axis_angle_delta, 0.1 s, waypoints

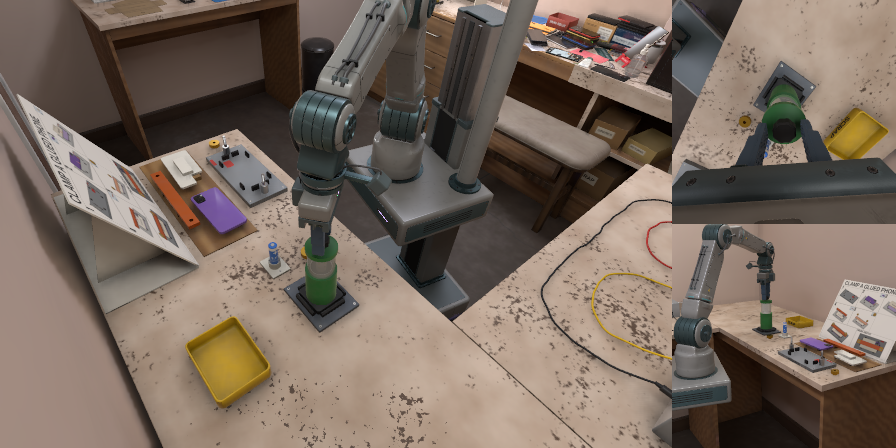R 452 354 1029, 1 0 -100, 61 79 0, 40. Camera 645 785 1532, -32 -63 -70, -90 43 3

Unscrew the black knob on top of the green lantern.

position: 0.0 0.0 0.1; rotation: 0.00 0.00 -1.00 51.9
